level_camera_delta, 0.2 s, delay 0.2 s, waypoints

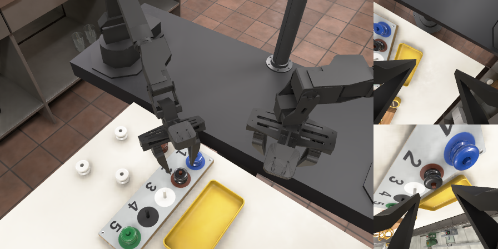R -15 694 405, 20 87 -45, 92 0 40, 54. L 188 570 351, 5 100 -1, 91 -4 -40, 66. Camera 768, 0 80 61, 100 0 0

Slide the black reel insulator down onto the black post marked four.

R499501496500498500500 L500500500500500500500
